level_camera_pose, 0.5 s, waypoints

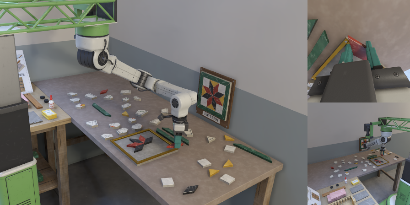R 154 832 1436, 1 100 0, 0 0 -100, 33. Base. Camera 897, 2 40 92, 100 -5 0
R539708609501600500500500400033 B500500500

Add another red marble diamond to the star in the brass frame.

R516709624500600501488501401000
